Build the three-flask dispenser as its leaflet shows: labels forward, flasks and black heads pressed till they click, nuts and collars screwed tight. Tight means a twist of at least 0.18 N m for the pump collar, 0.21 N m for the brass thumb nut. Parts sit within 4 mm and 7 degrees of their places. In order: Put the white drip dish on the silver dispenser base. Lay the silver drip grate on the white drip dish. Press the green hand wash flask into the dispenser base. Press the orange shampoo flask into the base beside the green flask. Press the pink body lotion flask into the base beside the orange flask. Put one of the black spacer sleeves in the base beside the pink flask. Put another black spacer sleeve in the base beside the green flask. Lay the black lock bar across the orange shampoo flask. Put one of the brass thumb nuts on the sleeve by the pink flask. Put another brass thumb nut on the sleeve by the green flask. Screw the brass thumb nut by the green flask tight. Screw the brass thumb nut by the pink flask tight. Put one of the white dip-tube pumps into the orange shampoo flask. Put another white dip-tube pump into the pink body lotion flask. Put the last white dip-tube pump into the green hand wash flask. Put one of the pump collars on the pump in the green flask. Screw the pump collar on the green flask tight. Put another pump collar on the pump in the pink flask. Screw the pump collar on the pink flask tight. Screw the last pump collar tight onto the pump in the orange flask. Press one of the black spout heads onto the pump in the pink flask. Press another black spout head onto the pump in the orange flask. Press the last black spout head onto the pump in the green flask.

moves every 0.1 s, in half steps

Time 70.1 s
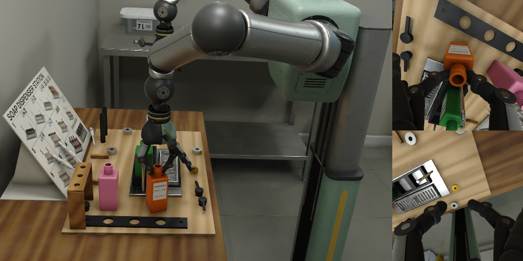C526 R477630612499600500528501596031t500474645i523602630m500523646r477603629e511534674 L483659512501600501408501460018t500519644i523414641m500484646r477415642e513549455

Li500504502r500505503
L504492501i500504502r500506503
L504484499i500504502
L502466500e508476499
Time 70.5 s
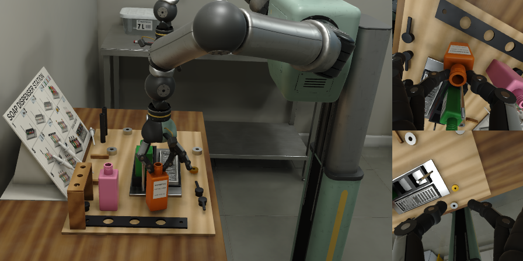C526 R477630612499600500528501596031t500474645i523602630m500523646r477603629e511534674 L483657512501600501408501460018t500519644i523418643m500484646r477421645e514549455

L502446500i500503502r500502501
L504424503
L504408503
L503402510500492498500t500486495i500500499m500522491
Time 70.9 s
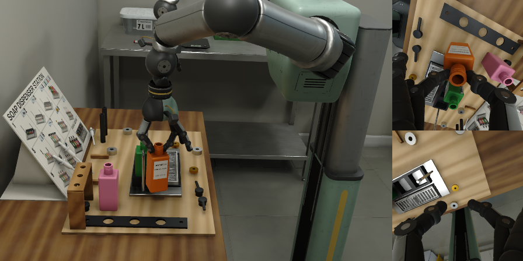C526 R477630612499600500528501596031t500474645i523602630m500523646r477603629e511534674 L483640513500600501408501460018t500519644i523420645m500484646r477422645e518540454

L496400526500480498500t500483493i500499499m500526487e511448520
L487402549500464500500t500480492i500500499m500530485e498446542
L481404574500448500500t500478490i500502501m500534482e488436569
L476414596500432500500t500475488m500537478e477440588
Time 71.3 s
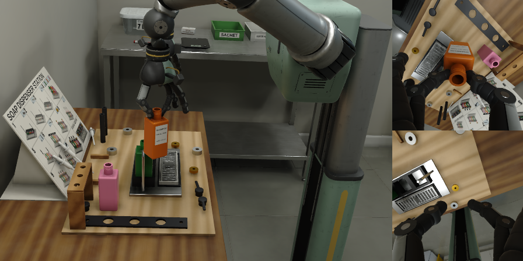C526 R477630612499600500528500596031t500474645i523602630m500523646r477603629e511534674 L480619525501600501425501433017t500519644i523421645m500484646r477422645e519528462

L472432609500422500500t500473486m500540475e471452601
L472466611500418500500e465472606
L470502609500418500500e455502605
L474536599502426500500t500474487e447532591
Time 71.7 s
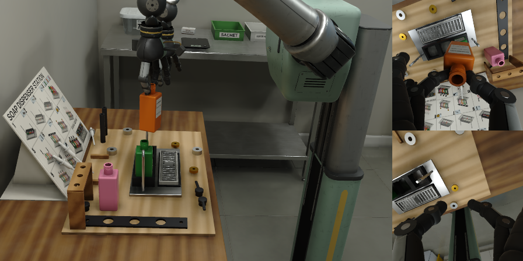C526 R477630612499600500528501596031t500474645i523602630m500523646r477603629e511534674 L473615549501600500476501403017t500518644i523422645m500484646r477422645e512521484

R502498498 L478566582502438500500e447554575
L484584556502456500500e454562554
L492596531500472500500e460564537
L499590510500486502500e471556518
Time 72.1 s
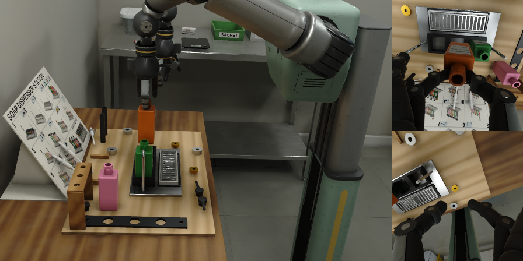C526 R477630612499600500528501596031t500474645i523602630m500523646r477603629e511534674 L470634560502600500505500400017t500518644i523422645m500484646r477422645e502533497

L502580500e477554507
L505562497e480552499
L503538496e488532498
L503520496t500479491i500502500m500534482r500502500e494518501
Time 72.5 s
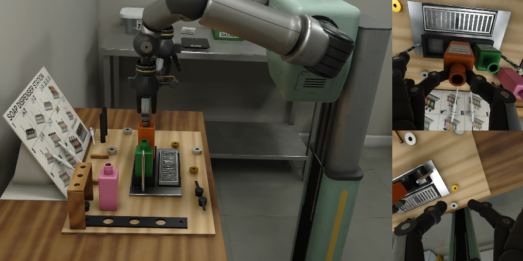C526 R477630612499600500528501596031t500474645i523602630m500523646r477603629e511534674 L470646560501600501507501400017t500518644i523422645m500484646r477422645e498543498

L502506498t500485494i500503501m500526488r500503501
Lt500489496m500520491
Li500500501r500500501
Li500499500m500520491r500499500
